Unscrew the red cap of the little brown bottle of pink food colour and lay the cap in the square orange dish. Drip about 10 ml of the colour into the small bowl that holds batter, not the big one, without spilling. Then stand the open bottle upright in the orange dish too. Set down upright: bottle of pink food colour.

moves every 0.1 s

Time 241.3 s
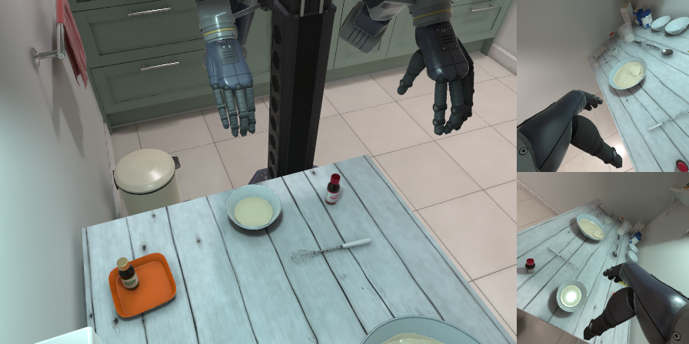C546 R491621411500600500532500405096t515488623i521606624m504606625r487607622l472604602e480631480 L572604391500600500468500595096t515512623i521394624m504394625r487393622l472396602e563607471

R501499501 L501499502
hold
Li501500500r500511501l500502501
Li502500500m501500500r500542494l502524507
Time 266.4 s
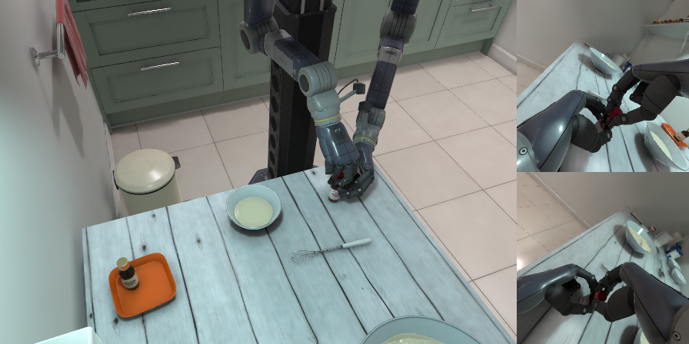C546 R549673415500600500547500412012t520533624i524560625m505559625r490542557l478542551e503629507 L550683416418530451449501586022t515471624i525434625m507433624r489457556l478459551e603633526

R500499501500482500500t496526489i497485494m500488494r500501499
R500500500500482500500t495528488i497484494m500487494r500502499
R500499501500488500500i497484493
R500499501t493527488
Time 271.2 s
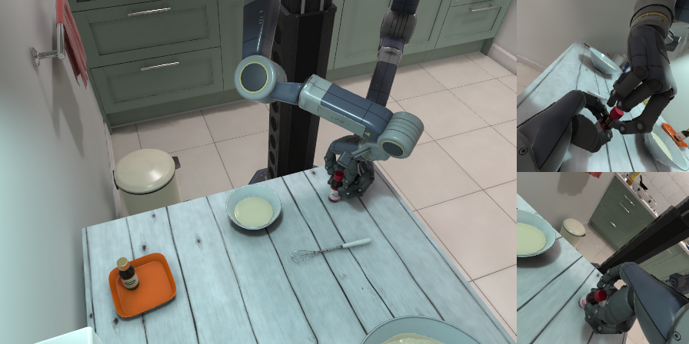C546 R550672415500600500453500588032t514524625i524570626m507570626r490539563l479539558e502616430 L550683416418530451449501586022t515471624i524434625m507433624r489457556l478459551e604633526

R500500500500513500500e491495495
R500499500500524500500r500500502e484494495
R499499500500535500500e477498500 Lt503460480i496523490m499520492
R499500501500542500500r500501501
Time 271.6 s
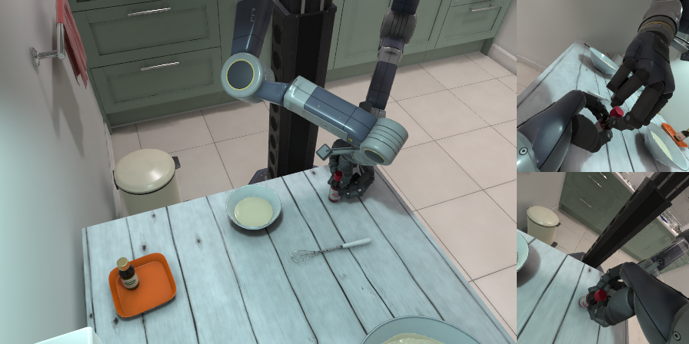C546 R550672414499600500494500600031t515524625i524570626m507570625r490539565l479539559e496614429 L550683416418530451449501586022t515471624i523434625m507433624r489457556l478459551e603633526

R499500502500546500500e474517525
R499499501499547500500
R499499501499548500500
R500500501500548500500
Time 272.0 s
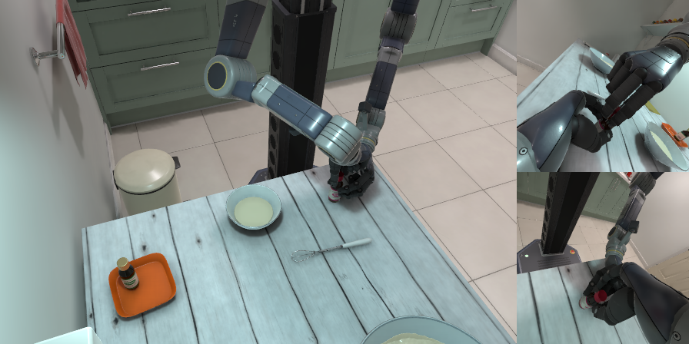C546 R549672415500600500562500578031t515524625i524570626m507570625r490540566l479539559e486623444 L550683416418530451449501586023t515471624i523434625m507433624r489457556l478459551e603633526

R500500501500548500500
R500500502500548500500
R500499502500548500500
R500499501499547500500
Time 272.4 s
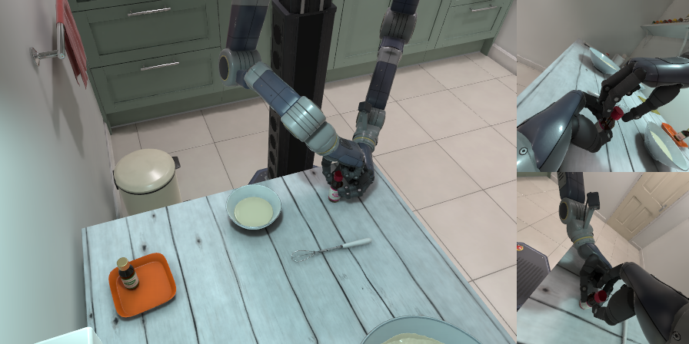C546 R549672415500600500599500515031t515524625i524570626m507570625r490540566l479539559e490633471 L550683416418530451449501586023t515471624i523434625m507433624r489457556l478459551e604633526

R501500501499547500500
R501500502500548501500
R501500503500548501500
R500500503500547501500
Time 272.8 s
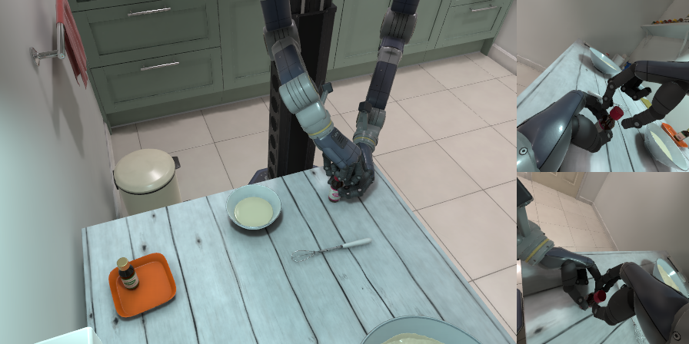C546 R549672415501600500583500444031t515524625i524570626m507570625r490540566l479539559e518630500 L550683416418530451449501586023t515471624i523434625m507433624r489457556l478459551e604633526

R500501502500547501500e552466544
R501501502500547501500
R501501502500547501500e566445525
R502500502500543501500e561445513
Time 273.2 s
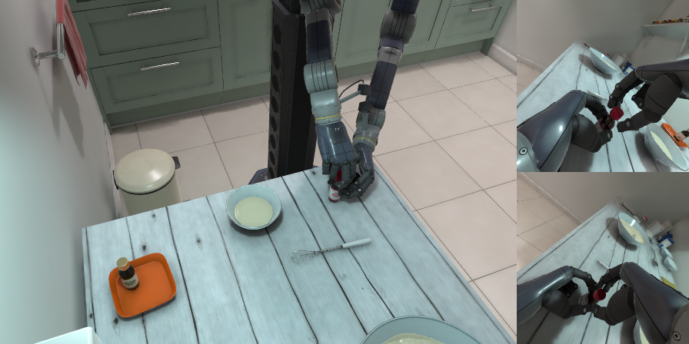C546 R549672415501600501524501403031t515524625i524570626m507570625r490540566l479539559e544612515 L550683416418530451449501586023t515471624i523434625m507433624r489457556l478459551e604633526

R504500501499533501500e542457504
R503500501499520501500e524473500
R502500501500509500500
R500501501500502500500
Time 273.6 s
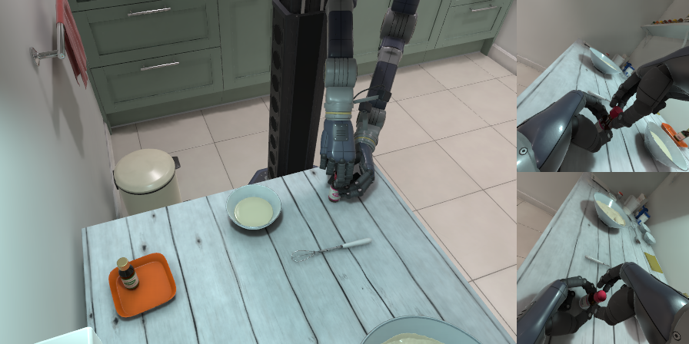C546 R550672415500600500497500400031t515524625i524570626m507570625r490540566l479539559e557598515 L550683416418530451449501586023t515471624i523434625m507433624r489457556l478459551e603633526

R500501501
hold
R500499501t500506500i500493500m500495500
R500498501499499500500e493505504
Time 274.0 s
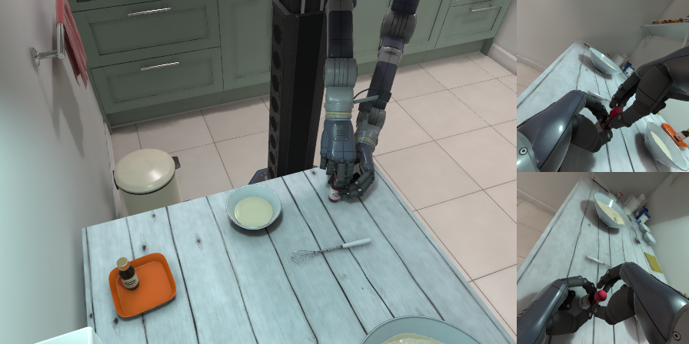C546 R550672415500600500498500400025t515527625i524567626m507567625r490540566l479539559e556598515 L550683416418530451449501586023t515471624i523434625m507433624r489457556l478459551e603633526

R501498501t500505500i500492499m500495500e492506505
R500499501t500505500m500495500
R499500501500495500500t500504499i499496499m500498499
R499500501501484500500t501509497i499494498m499496498r500500498l500500498
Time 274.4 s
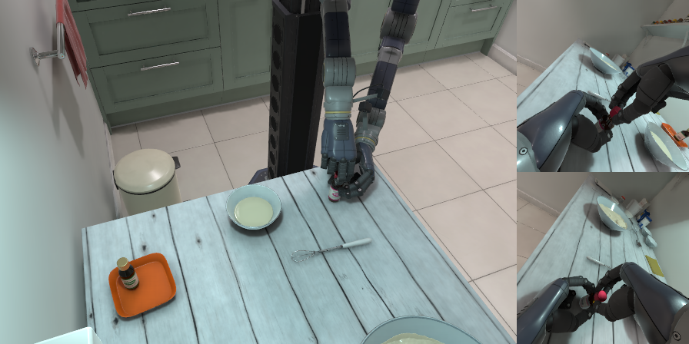C546 R550672416500600500504500400016t515531624i524562625m507564625r490540566l479539559e553602517 L550683416418530451449501586023t515471624i523434625m507433624r489457556l478459551e603633526

R499500501501473500500t501514495i498492498m499493497r500500497e463536499
R498500500500462500500t501514495i498491497l501500497e462537489
R499499500500454500500i498490497m500493497r500500497e454542479
R499499499500452500500t500513496r500500497l501501498
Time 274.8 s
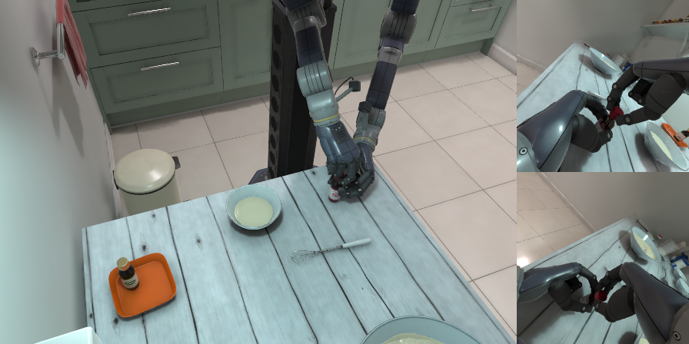C546 R550672416499600500561500420013t516533623i523561625m506562625r491540562l479539556e534619513 L550683416418530451449501586023t515471624i523434625m507433624r489457556l478459551e604633526

R499499499500452499500l500500498e446538459
R499499500500453499500t499514496m500494498r499500497l500500498
R499499500500453500500
R500499500501452500500r500501497l500501498
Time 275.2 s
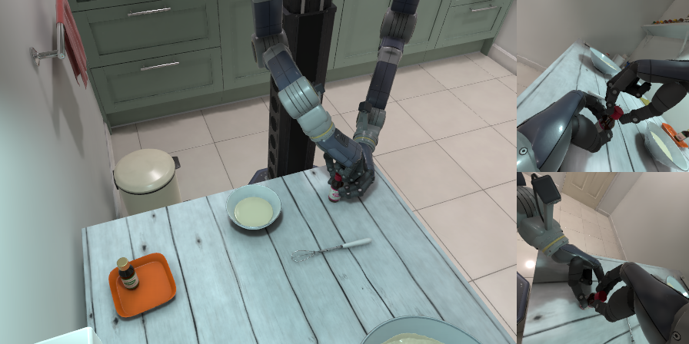C546 R550672415499600499596500472013t516532624i523560625m506562625r490540559l479540554e510633493 L550683416418530451449501586023t515471624i523434625m507433624r489457556l478459551e604633526

R499499500501452500500
R499500500501453500500
R500500500501453500500t499514496i499492498m500495498r499501499l500501498e461484429
R500499500501453500500
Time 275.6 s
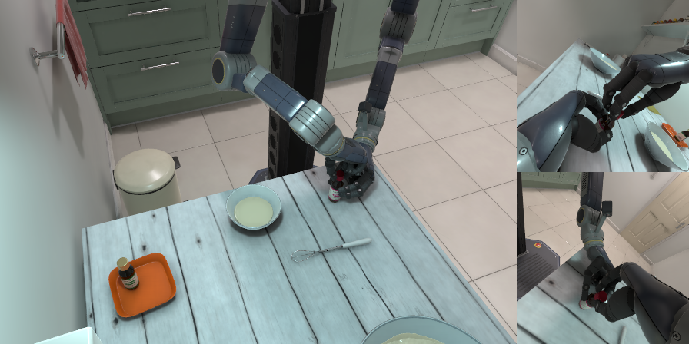C546 R549672415499600499585501552013t515533624i524560626m506562625r490541557l478541551e487631463 L550683416418530451449501586023t515471624i523434625m507433624r489457556l478459551e603633526

R500499500501454499500t499512496i499493498r500501499
R501499500501453499500t499510497i499494498m500496499r500502499
R502498500500453500500t498508497i499495498m500497499
R502497501500453500500t498507498m500498499
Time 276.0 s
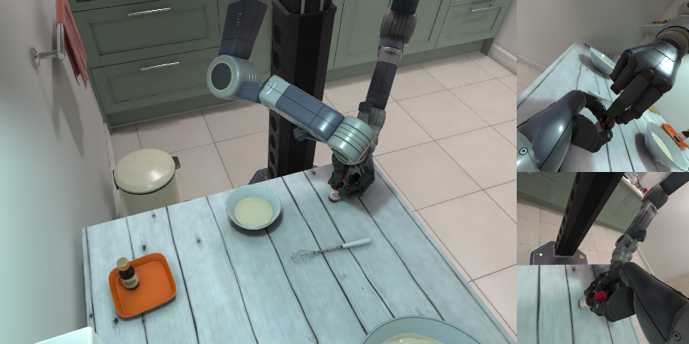C546 R550671415499600500538501593014t515532624i524560626m506562625r490543556l478542551e488620439 L550683415418530451448501586022t515471624i523434625m507433624r489457556l478459551e603633526

R501497501500453500500t498506498i499495498e521477465 Lt502460480i498523491m498520492
R501497501500453499500t499508497e519470463
R501497501500458500500t499510497i499494498m500496498e517465464
R500497500500468500500t499512496m500495498e515468472 Li497522492
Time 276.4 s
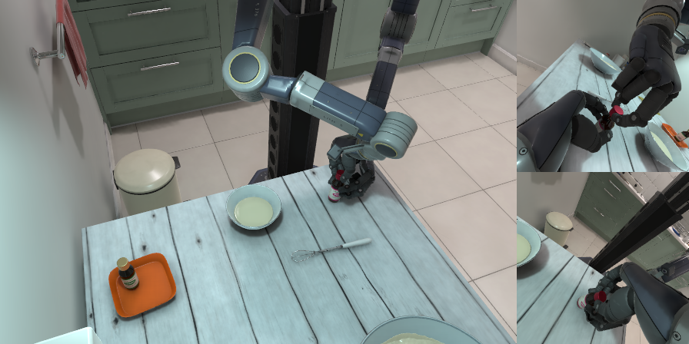C546 R550671415499600499464500593014t515532624i524560625m506563625r490543556l478542551e496608423 L550683416418530451448501586022t515471624i525434625m506433624r489457556l478459551e603633527

R500497500500479500500t499514495i498492497m500494497e510478483
R500497501500491500500m500493497
Rt500514496i498491497m500492497
Li496520492
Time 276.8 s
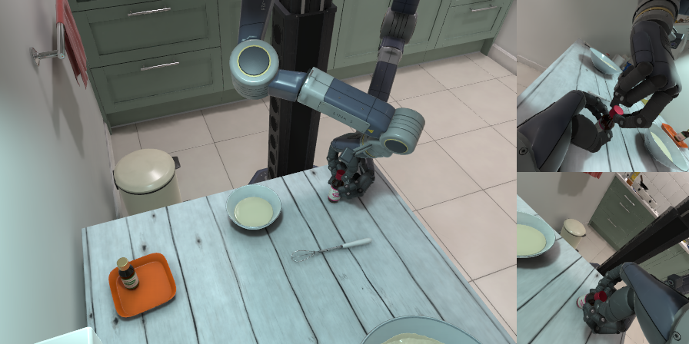C546 R550671415500600500452500588013t514533624i524559625m506563625r490543556l478542551e499602419 L550683415418530451448501586022t515471624i526434625m506433624r489457556l478459551e603633526

R500498501500500500500
R500498501500494500500
R500497501500484500500t500511497i499493498m500494498e509486491
R500497501500471500500t500510497m500495498e516478486
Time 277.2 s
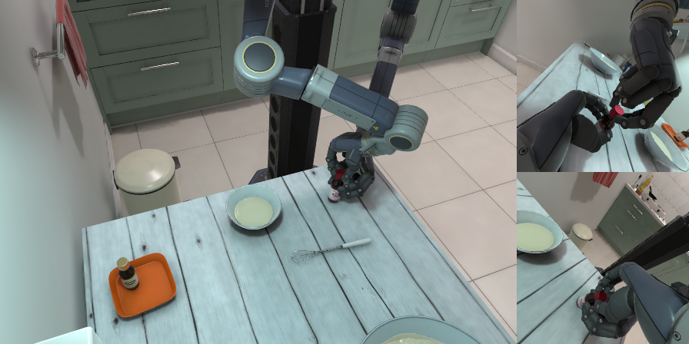C546 R550670415500600500437500578013t514533624i524559625m506563626r490543556l478542551e500600417 L550683416418530451449501586022t515471624i526434625m506433624r489457556l478459551e603633526

R501498501500459500500t500509497i499494498e522473485
R501500501500458500500t500507498i499496499m500496498e523471486
R500500501500466500500t500506499
R500500501500478500500e510489496
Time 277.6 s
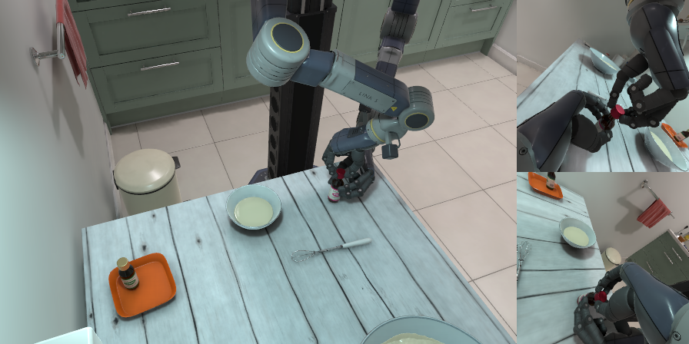C546 R550670415500600500405500532014t513532624i524559625m506563625r490543556l478542551e509589411 L550683416418530451449501586022t515471624i526435625m506433624r489457556l478459551e603633526

R500499501500490500500
Rt501506498i499497499m500497499l500500501
R500500501t501504498i499498499m501498499r500499501
Rt501503499r500499502l501499502
